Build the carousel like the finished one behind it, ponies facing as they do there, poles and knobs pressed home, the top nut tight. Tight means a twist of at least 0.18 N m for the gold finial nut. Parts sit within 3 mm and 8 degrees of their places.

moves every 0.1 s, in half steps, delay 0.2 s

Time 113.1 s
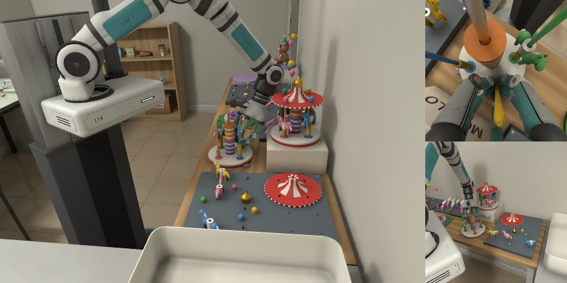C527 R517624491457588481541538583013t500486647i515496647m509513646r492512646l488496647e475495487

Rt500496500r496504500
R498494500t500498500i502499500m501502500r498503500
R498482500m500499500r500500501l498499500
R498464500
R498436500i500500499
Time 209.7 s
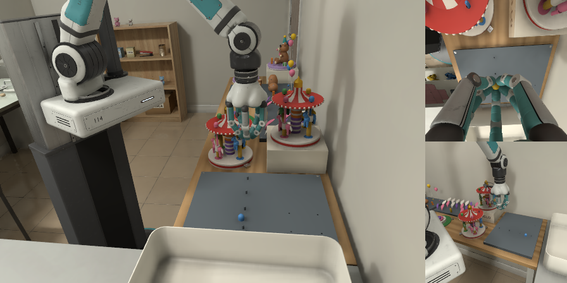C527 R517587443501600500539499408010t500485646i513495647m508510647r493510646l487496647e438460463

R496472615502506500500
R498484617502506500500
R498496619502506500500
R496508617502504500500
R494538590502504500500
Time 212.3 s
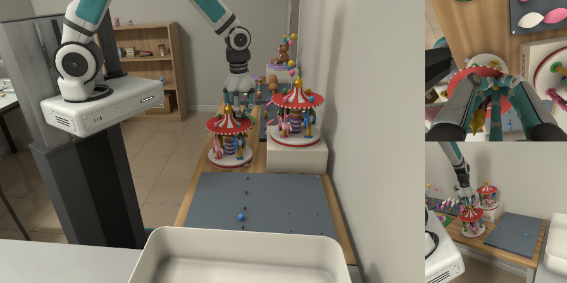C527 R517598491501600500532500405008t500487645i512497645m506509646r493508645l489496645e446464479

hold
R496514497t500530476i459511459m475465456r526466457l541512458
R496500497t500525481i464509468m478469466r524470466l536511467
R496488499t500520487i470507477m482474475r520475475l530509476
R496486499t500518489i473506481m484477479r517478480l526510480
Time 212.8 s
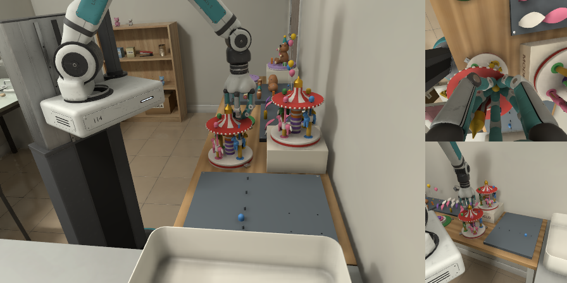C527 R517599491500600500532500405007t500487644i512498645m506509645r492508645l489496645e446464479

Rt500516491i475506483m486479482r515480483l524509483
Rt500515491i477506484m487481484r514482485l522509484
Ri478506486m488482486r513483486l521509486
Rt500511494i484504490m491486490r510487490l516506490
R498496500t500504498i494502497m497495497r503495497l506502497
R498498500t500499500i500500499m500500499r500499500l500500499
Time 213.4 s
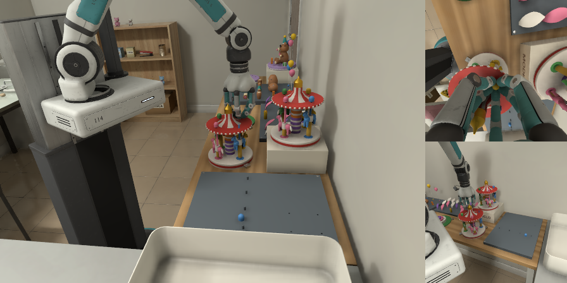C527 R517598491500600500532500405009t500486646i514497646m507510646r493509646l488495646e445463479

Ri500500499r499500500l499500500
Rt500499499i500500499m500500499r500500499
Ri500500499r500500499l500500499
R496494499t500498500i502499500m501501500r499502499l498499499
R496482499t500498500m501502500
R496464497
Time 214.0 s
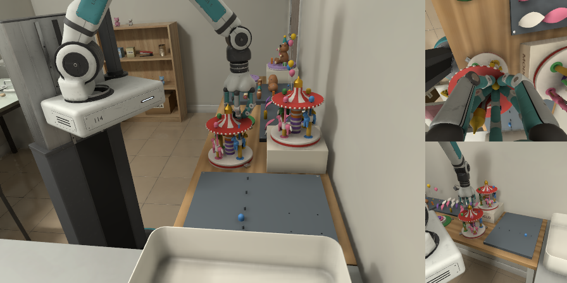C527 R517598491500600500532500405014t500483646i515497646m508512646r491510646l486495646e445463479

R497432491i501499500m502503500r498503500l498500500
R497406481500502500500l498500500
R492406450500504500500t500500501r499503501l498500501
R491426418500508500500t500498501i502498501m502502501r499503501l497500501
R488458393500510500500r499503501
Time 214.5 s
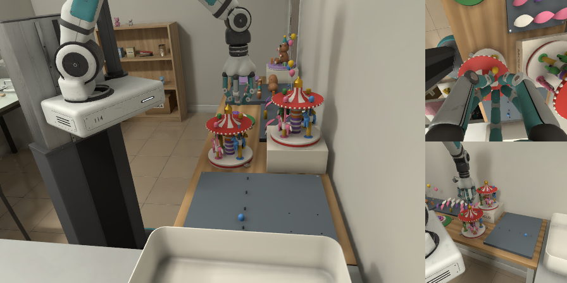C527 R517582488500600500531500405019t500481646i517495646m510514646r489513646l483494646e437459477

R488490381500510500500
R486514378500510502500m501501500
R488528379498510502500i501500500
R488540383498510500500
R487550387498510500500
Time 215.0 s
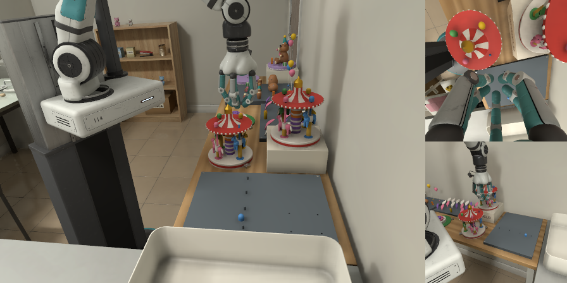C527 R513578455500600501522501402024t500480647i519494647m512516647r488516647l481494647e431456466

R487558391498510500500
R490564393498508500500
R489572399498508500500
R489578403498508500500
R490580405498508498500
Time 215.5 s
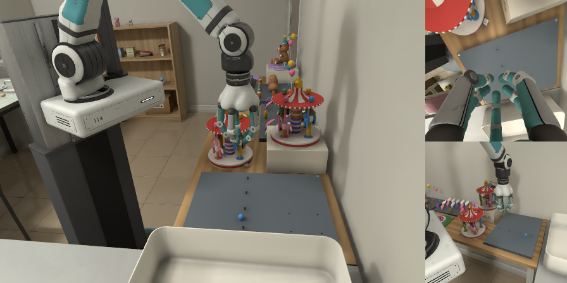C527 R511594426499600501513501401025t500480647i519494647m512516647r488516647l481494647e441462454

R490580407498508498500
R489576413498508500500
R490570422498508500500
R493552440
R494532463
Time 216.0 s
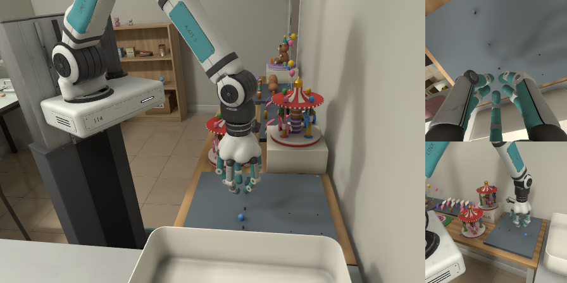C527 R509615403500600500506500400025t500480647i519494647m512516647r488516647l481494647e452475438

R497512483500502500500
hold
hold
hold
hold
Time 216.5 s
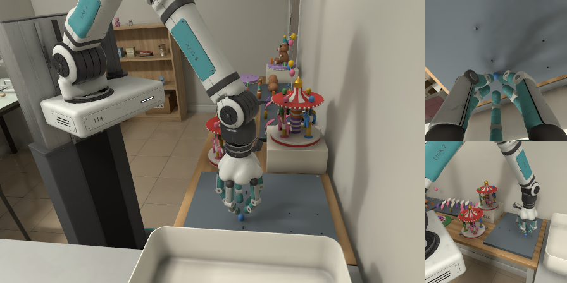C527 R508619398500600500504501400025t500480647i519494647m512516647r488516647l481494647e454479434

R498510500498500498500
R498524500
R498534502
R500534500t500502500i498500500m499498500r501498500l502500500
R498528500t500505500i495501500m497496500r503496500l505501500
R498518500t500505500m497496500
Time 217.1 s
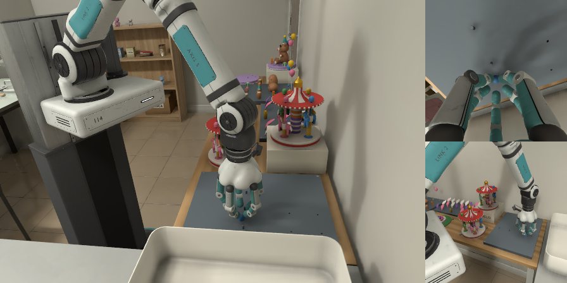C527 R508625398500600500504500400025t500480647i519494647m512516647r488516647l481494647e456482433

R496508499t500505500i495502500m497496500r503495500l505502500
R498502500t500505500i494502500m497495500r504495500l505502500
R498500500t500505500i495502500m497496500r503495500l505502500
R498500500500498500500t500502499i498501499m499498499r502498499l502501499
Rt500504496i493502495m496494495r505494495l507502495
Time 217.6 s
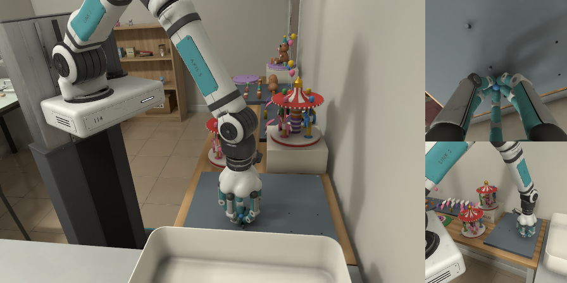C527 R508628398500600500504500400013t500486647i514495648m509512648r491512648l486495647e457484432

Rt500508494i489504492m493491492r507491492l511504492
R498498500t500509495i487504492m492489492r508489492l513504492
R498482500m492491493l512504493
R497462506i488504493
R500444536500502500500
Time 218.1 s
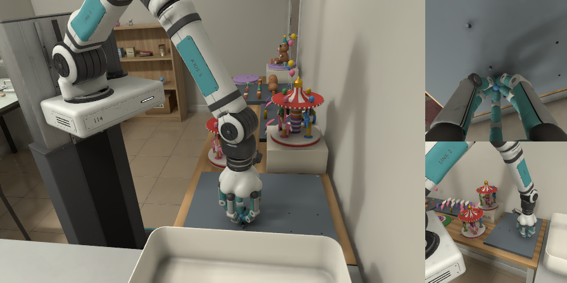C527 R508628398500600500505500400011t500487646i513495646m508511646r492511646l488496646e457483432

R503436573
R505436600500502500500
R505444614500504500500
R506448618
R506450620502504500500
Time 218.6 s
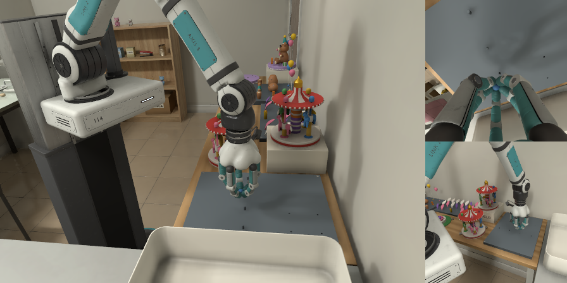C527 R510613414500600499503499400011t500487646i513496646m508511646r492511646l488496646e451471446

R506450620
R506450620502502500500
R506450620502504500500
R506452620
R506456616502502500500
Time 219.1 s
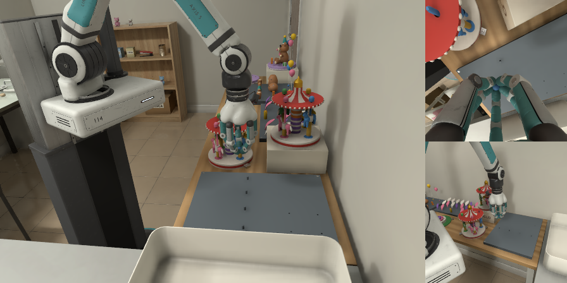C527 R512600446500600499500499400011t500487646i513496646m508511646r492511646l488496646e443462463

R506464606502502500500
R503486573
R500506536
R500510512
R500502502500502498500
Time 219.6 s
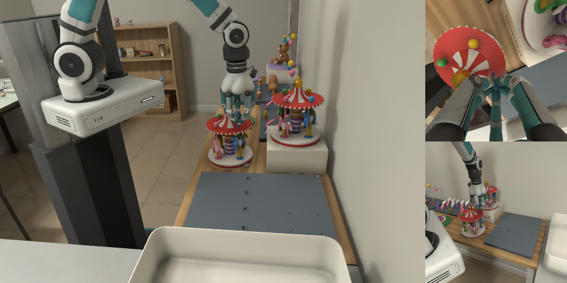C527 R514593472500600499498499400011t500487646i513496646m508511646r492511646l488496646e440460471

hold
hold
R496508499502500500500
R494516499
R496518497
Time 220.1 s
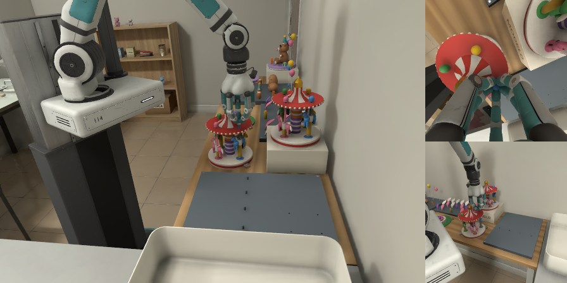C527 R514594473501600499497499400011t500487646i513496646m508511646r492511646l488496646e440460472

R498514498
R498508500
hold
hold
R496506499t500512493i484506490m490487491r510485489l516506490
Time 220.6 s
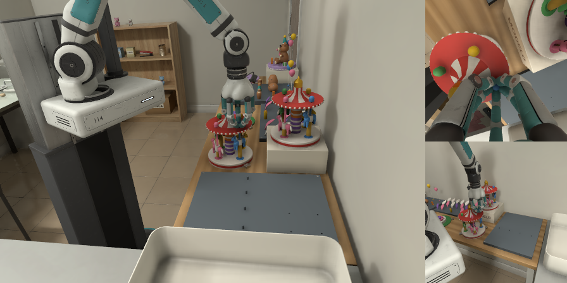C527 R514598473500600500497500400011t500487646i513496646m508511646r492511646l488496646e442461471

R496512499t500523485i470510476m481475477r519473475l530510476
R496518499t500533472i458514456m474465457r526464455l542514456
R496524499t500534470i457514453m473464454r527463451l543514453
R496524499t500533471m474464453r528464452
Rt500532472i459514455m474464454r529465453
Rm475464455r529465454l542513455
